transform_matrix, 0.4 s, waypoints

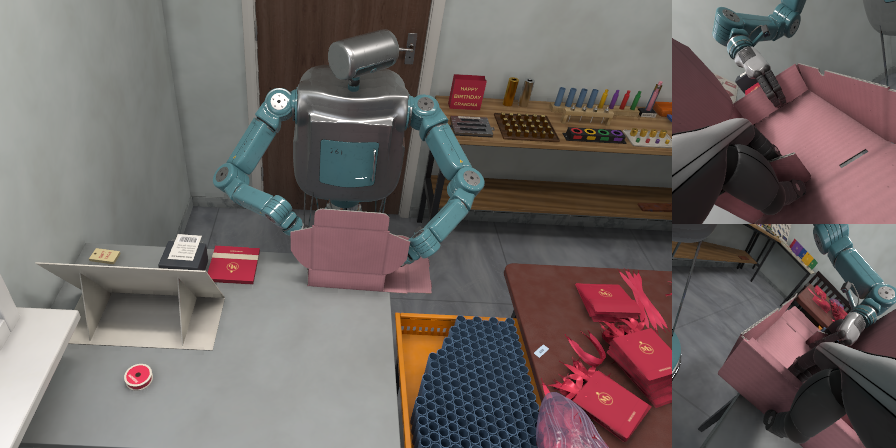R 474 -101 808, 0 3 -100, 4 100 3, 33, tips 16 27 123, 20 74 125, 4 76 125. L 524 106 797, -20 -6 -98, -3 100 -6, 0, tips 20 -32 123, 20 -44 123, 4 -44 122. Base. Camera 1774 -56 2041, -77 1 -64, -2 100 5
right matrix: -0.999 0.041 -0.002 0.474 0.041 0.999 0.030 -0.101 0.003 0.030 -1.000 0.808; gripper: 0.033; thumb: 0.016 0.027 0.123; index: 0.020 0.074 0.125; middle: 0.004 0.076 0.125
left matrix: -0.980 -0.030 -0.196 0.524 -0.017 0.998 -0.065 0.106 0.197 -0.060 -0.978 0.797; gripper: 0.000; thumb: 0.020 -0.032 0.123; index: 0.020 -0.044 0.123; middle: 0.004 -0.044 0.122
base: 0.000 0.000 0.000

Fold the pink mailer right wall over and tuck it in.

right matrix: -0.999 0.040 0.000 0.476 0.040 0.999 0.034 -0.101 0.001 0.033 -0.999 0.808; gripper: 0.012; thumb: 0.016 0.033 0.122; index: 0.021 0.065 0.124; middle: 0.004 0.074 0.125
left matrix: -0.980 -0.030 -0.196 0.525 -0.017 0.998 -0.065 0.106 0.197 -0.060 -0.978 0.796; thumb: 0.017 -0.044 0.120; index: 0.020 -0.037 0.120; middle: 0.004 -0.042 0.122
